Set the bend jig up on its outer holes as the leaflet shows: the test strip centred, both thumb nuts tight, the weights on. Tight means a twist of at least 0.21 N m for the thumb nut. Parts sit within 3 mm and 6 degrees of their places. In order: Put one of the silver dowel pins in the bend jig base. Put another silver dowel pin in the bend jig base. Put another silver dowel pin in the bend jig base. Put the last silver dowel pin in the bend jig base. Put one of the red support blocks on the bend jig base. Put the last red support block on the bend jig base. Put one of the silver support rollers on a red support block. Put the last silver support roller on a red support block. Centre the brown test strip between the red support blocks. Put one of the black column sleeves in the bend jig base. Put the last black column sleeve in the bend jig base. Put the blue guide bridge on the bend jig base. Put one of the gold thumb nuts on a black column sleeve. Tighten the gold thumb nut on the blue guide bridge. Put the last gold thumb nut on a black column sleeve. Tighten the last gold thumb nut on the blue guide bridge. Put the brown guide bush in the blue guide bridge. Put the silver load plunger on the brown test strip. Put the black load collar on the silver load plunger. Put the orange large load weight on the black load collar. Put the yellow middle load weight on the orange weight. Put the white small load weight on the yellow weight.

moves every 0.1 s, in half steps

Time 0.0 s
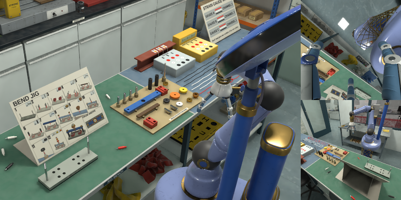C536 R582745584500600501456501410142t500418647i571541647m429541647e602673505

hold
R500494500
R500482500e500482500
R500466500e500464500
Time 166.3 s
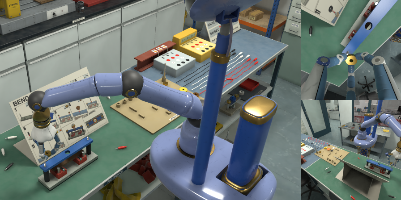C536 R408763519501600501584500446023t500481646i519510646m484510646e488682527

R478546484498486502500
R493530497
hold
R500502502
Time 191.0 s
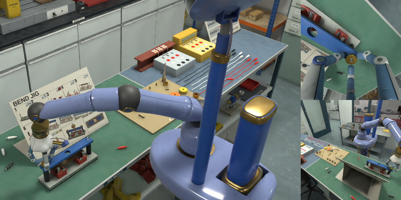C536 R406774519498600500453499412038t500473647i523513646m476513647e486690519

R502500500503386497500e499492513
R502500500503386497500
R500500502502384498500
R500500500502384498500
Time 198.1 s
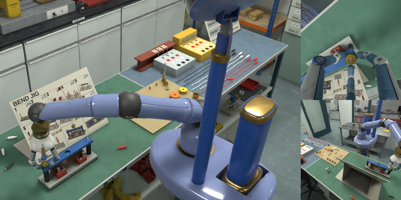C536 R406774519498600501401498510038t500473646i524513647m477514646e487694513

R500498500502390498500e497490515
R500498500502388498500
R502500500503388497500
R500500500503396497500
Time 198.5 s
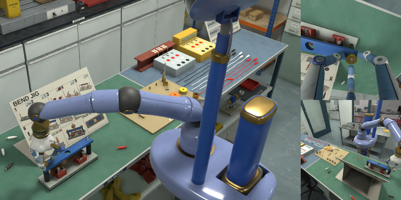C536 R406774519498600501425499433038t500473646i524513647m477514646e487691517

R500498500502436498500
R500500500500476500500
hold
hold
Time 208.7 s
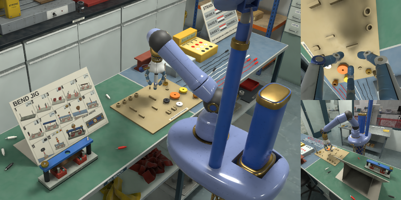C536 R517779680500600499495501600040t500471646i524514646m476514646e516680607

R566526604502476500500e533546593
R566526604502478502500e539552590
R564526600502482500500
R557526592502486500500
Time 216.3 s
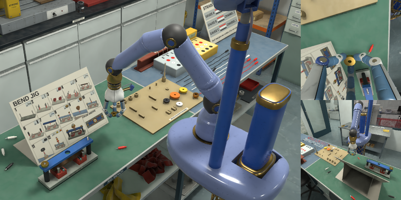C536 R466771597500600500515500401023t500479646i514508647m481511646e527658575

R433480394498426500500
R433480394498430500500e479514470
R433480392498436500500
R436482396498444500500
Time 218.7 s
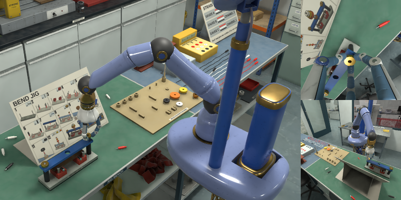C536 R443772562498600497577500436024t500479646i515508647m481511646e515668566

hold
Rt500511495i486492493
Rt500513495i485492492m514492493
Rt500514494i483491491m516491492
Ri482490490
Rt500515493m517490491
Ri483490490
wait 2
R500502498500548500500e501502477
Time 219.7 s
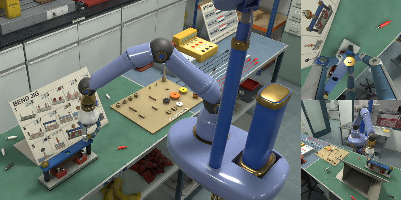C536 R443773562498600497577500436023t500479646i514508646m481510646e514668566

R500502498498598498500
R499500496498616498500
R498500498498618498500
R498500498498620498500e500508463
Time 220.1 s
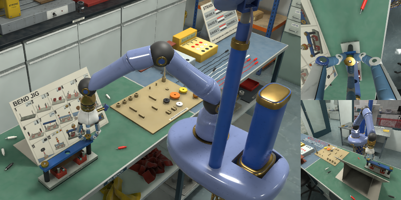C536 R443773561498600498509498400023t500479646i515508647m482511646e515669559

R496500499498618498500
R496500499498618498500
R496500501496618499500
R494500501496616499500e498512466
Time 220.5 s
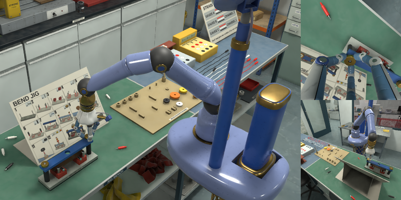C536 R443774561498600497429497430023t500479646i515508647m482511646e515671552

R495500503498616498500t500514494i481491490m515489492
R495498503498618498500
R495498505498618500500
R497498505498616498500
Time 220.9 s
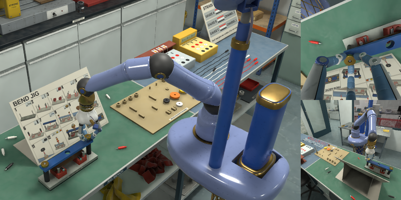C536 R442774561498600497400498509023t500479646i516507647m483511646e514674545

R497498505498616498500i480491489m514489493e499520469
R497498507498618498500
R499498506498618500500
R499498506498616500500e500518471
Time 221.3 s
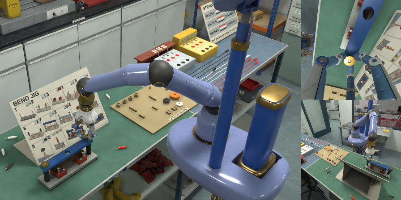C536 R442774561498600498443501582023t500478647i515507647m482510646e514678539

R501498506498616498500
R501498506496618499500
R501498506496618501500e500520473
R503498503498616498500i483492490m516491491
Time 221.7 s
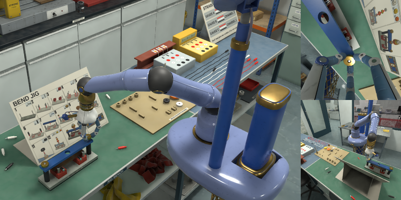C536 R442774562498600497527503596023t500478647i514507647m481509646e514682533

R502498502498616498500
R502496502498616498500
R504496501498618498500e500524473
R502496500496618499500
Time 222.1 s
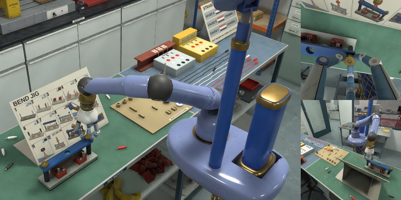C536 R443774562498600498586503552023t500479647i513508647m480510646e514687528

R502496500496608501500i484490490m518490491
R502496500498568500500
R500496500500526500500
hold
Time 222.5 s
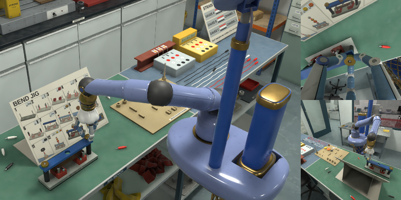C536 R443774562498600497600502490023t500479646i514508647m481511646e514689526

R500496500
Rt500511495i486492492m513491493
R498494498t500504499i495497498m504497498
R496492499500492500500t500499500i501500500m499500500
R496494499502454500500i501500500m499500500e499496506
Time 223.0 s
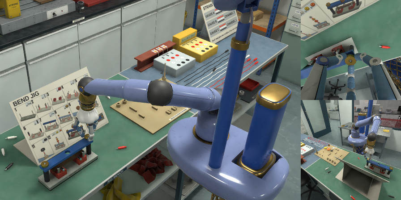C536 R443774562498600498600502492026t500479647i516510648m480512647e514689526

R498496500502412502500t500497500i501500499m499500500
R500498500502394502500t500497500m499501500
R500500502502390502500t500494500i504502499m496503500e502480516
R500500500504390501500t500496500i507504500
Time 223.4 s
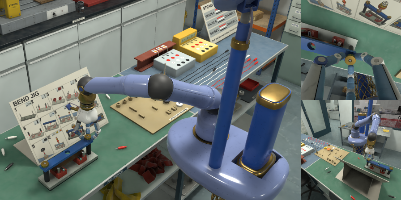C536 R443773562498600497573503568034t500474647i519511647m477513647e514685529

R500500500504390501500i506503500
R502500500502390502500m500500499
R502500500502390502500m501499500e501480522
R500500500502390502500
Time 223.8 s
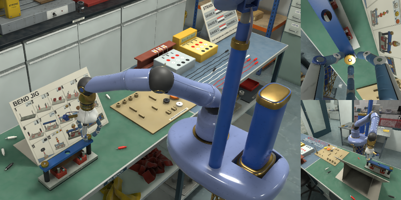C536 R443773562498600498500502600039t500473647i523513647m476514647e514680534

R500500500502390502500m501500500
R500500502502390502500e501482524
R502498500502390502500
R500500498504390501500
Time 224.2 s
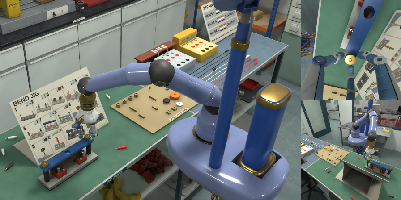C536 R443773561497600498427500568038t500473647i523513647m477514646e515676539

R500500502504390501500
R500500502502390502500e500486527
R502498500502390500500
R500498498502392502500
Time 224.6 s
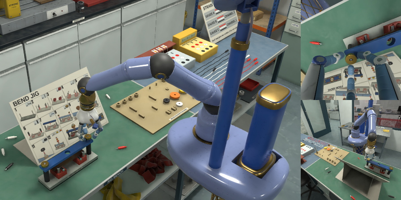C536 R443773562498600498400498493038t500473647i523513647m477514646e515673546

R500500500502392502500
R502500502502390502500e498492527
R500500500502390502500
R500500498504390501500
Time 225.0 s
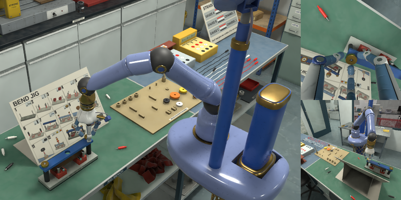C536 R443773561498600497437497422038t500473647i523513647m477514646e515671552

R500500500502390502500
R500500500502390502500
R502500500502390502500e499494523
R502500500502392502500
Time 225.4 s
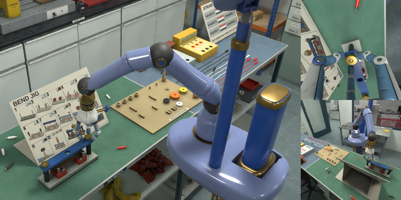C536 R443773561498600497514498401038t500473647i523513647m477514646e514669558

R502500500502390502500
R500500500502390502500
R500498500502398502500
R500498500502436502500
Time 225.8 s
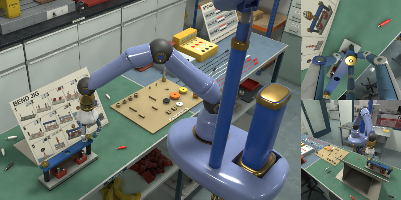C536 R443773562498600498579500438038t500473647i523513647m477514646e514669565

hold
hold
hold
R500500500500500500500t500505500i495497500m504497500
hold
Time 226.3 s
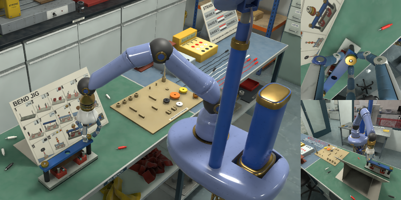C536 R442773562498600498581501441037t500474647i523513647m477513646e514668566

Rt500505500i495497500
Rt500504500i496498499m504498500
Rt500504499i495497498m505498499
Rt500507497i489494495m510494496
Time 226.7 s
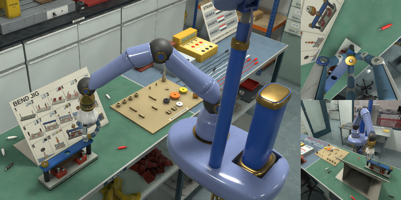C536 R442773562498600498581501441025t500480646i517510647m482510647e514668566

Rt500511494i484491491m515491491
Rt500512494i484491491m515491491
R500498500498524500500t500511495
R500498500498568498500e501502475
R500498500498600498500
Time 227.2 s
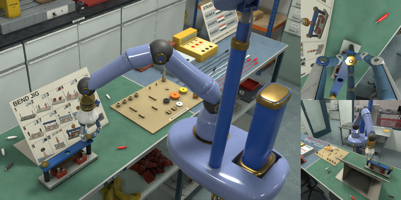C536 R443773561498600497558499418024t500481646i517509646m482510646e514669564

R500498500498610498500
R500498502498610498500
R498498500498610498500
R498498500498610498500e500508465
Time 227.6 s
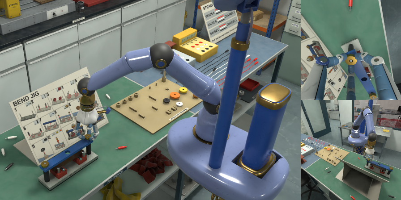C536 R443774561498600497489497401024t500481645i518509646m483511646e514669558

R500498502498608498500
R498498502498610498500
R498498502498610498500
R498498502498610498500i483493491m513490493
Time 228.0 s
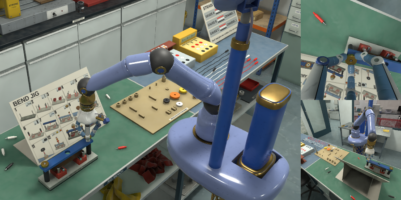C536 R443774561498600498415497448024t500480646i518509646m483511645e514671551

R498498502498610498500e501512467
R498498502498610498500
R498498502498610500500
R498498502498610500500
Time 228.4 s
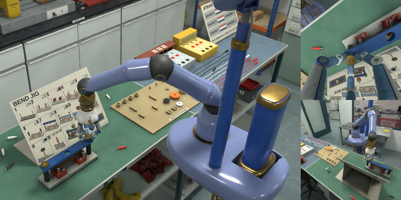C536 R443774561498600498404499527024t500480646i518509646m483510645e514674544

R498496502498610498500e501516469
R498498502498610498500
R498498502498610500500
R501496504498610500500e502518471
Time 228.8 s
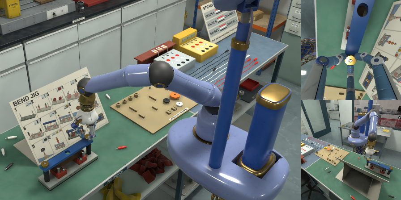C536 R443774561498600498445501584024t500480646i517509646m482509646e514677538

R500498502496610499500
R498498502498610498500
R498496502498610500500
R500496502498610500500i485493493m514493493e500522473
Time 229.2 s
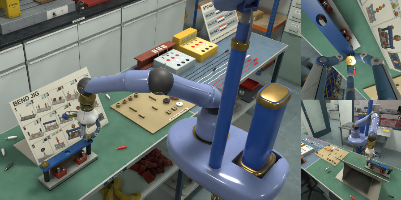C536 R443774561498600497534503594024t500480646i516509646m481509646e514681533

R500498502498610498500
R498496502498610498500
R498496502498610498500
R500498502498610500500e499524478
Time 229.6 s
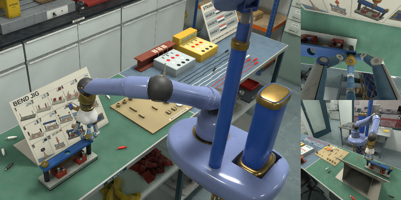C536 R443774562498600498592503539024t500481646i516510646m481510646e514686529

R500498502498610500500m516491492
R500496500498586498500
R498496500498542498500
Ri485491491m515491492
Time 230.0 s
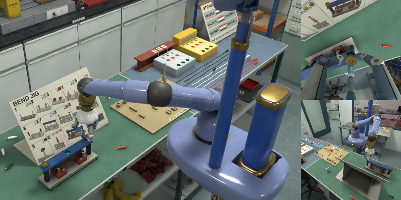C536 R443774562498600497600501491024t500481646i516511647m482511646e513690526

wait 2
Rt500505498i492495496m508495496
Rt500499500i500500501m500499500
Ri501500500m499500500
Rt500498500i501501500m499500500
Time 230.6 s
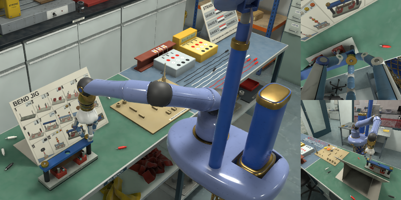C536 R442774561498600498600502491028t500480646i519512647m480512647e513690526

Rt500498500i501500499m499501499
Rt500497500i502501499m498501499
Rt500495500i505502499m496502499
Ri504502500m496502500
Rt500497501m498501501
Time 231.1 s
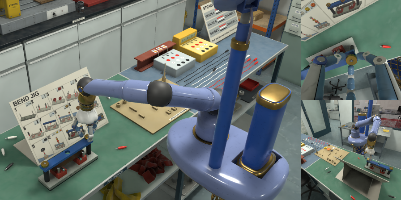C536 R442774562498600498600502491034t500476646i521513646m478513646e513690526

Rt500498501
R502500500500476502500i501500500
R502500500502432502500e501488506
R502498502504400501500
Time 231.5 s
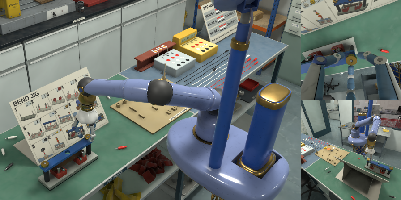C536 R443774562498600498599503514038t500473647i523514647m476514647e514688526

R500500500502390502500
R500500502502390502500e500480518
R500498500504390501500
R500498500504390501500
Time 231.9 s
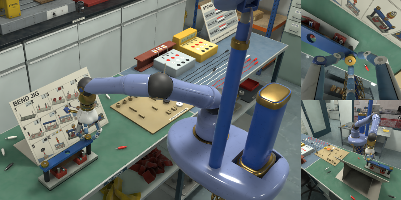C536 R443774562498600498565503576039t500473647i524514646m476514647e514684530

R500498500502390502500
R502500502502390502500e501482522
R502500500502390502500
R500500500502390502500
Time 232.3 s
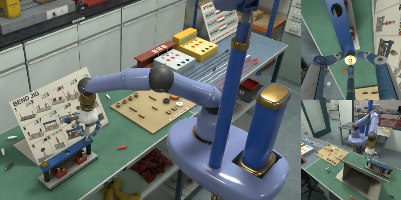C536 R443774561498600498479502598039t500473647i524514646m476514647e514679536

R500498502502390502500
R500498502504390501500e499484523
R500500500504390501500
R500502498502390502500
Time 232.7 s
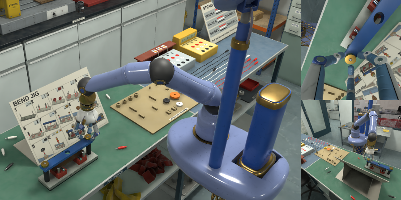C536 R443774562498600498420499559039t500473647i524514646m476514647e514675541

R500500500502390500500
R502498502502390502500e500488527
R500498500502390502500
R502500500502390502500
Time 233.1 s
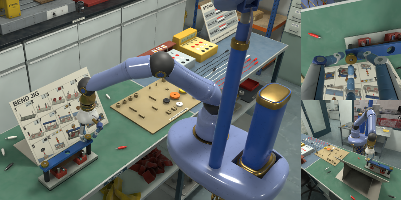C536 R443774561498600498404497471039t500473647i524514646m476514647e514672548

R500500500502390502500
R500498500502390502500e499492525
R500498500504390501500
R500500500504390501500
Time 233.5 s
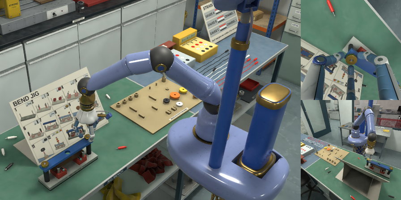C536 R443773562498600497447497415039t500473647i524514646m476514647e514670554

R500500500502390502500
R502500500502390502500
R502500500502390502500e500496527
R500500500502390502500
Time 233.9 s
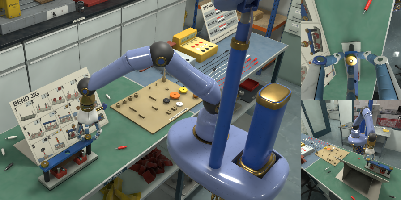C536 R443773561498600498536499407039t500473647i524514646m476514647e514669560

R500500500502390502500
R500498500502416502500
R500498500500460500500
hold
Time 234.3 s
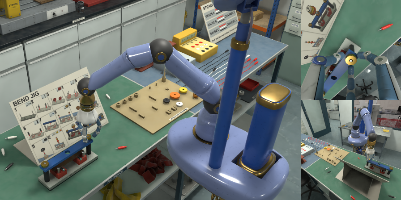C536 R442773561498600498582500442039t500473647i524514646m476514647e514669565

R500500502500500500500
hold
Rt500506500i496498500m505497500
hold
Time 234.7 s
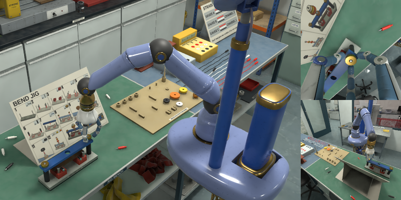C536 R442773562498600498582500443034t500476647i522513647m478513647e514669566

Rt500506500i496498500
Rt500503500i496497500m504498500
Rt500503499i497498499m503498499
Rt500506497i494496497m508495496
Rt500507497i493496497m508495496
Rt500507497i492496496m510494495
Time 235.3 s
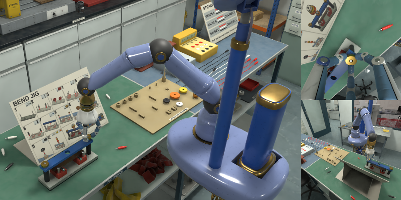C536 R442773562498600498582500442025t500480646i518510646m482511647e514669566

Rt500508497i491495496m511493495
hold
R500498500500524500500
R500498502498568498500e501500475
R500498502498600498500
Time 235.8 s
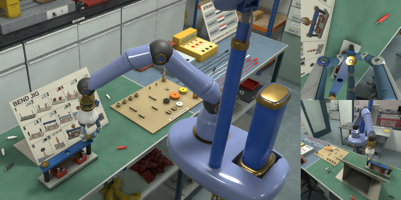C536 R442773562498600497559499419024t500481646i518510646m482511646e514669563

R500498500498610498500t500509496i490494495m512492494
R500498502498610498500t500510495i488493493m513490492
R500500502498610498500t500512495i486493493m514489492
R500498502498610498500t500511495
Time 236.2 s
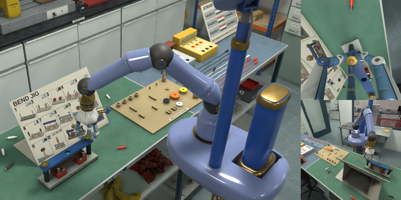C536 R443774562498600497481497402024t500481646i518510646m483511646e514669557

R500498502498612498500i485493493e502508465
R500498502498610498500
R500498500498610498500
R498498502498612498500
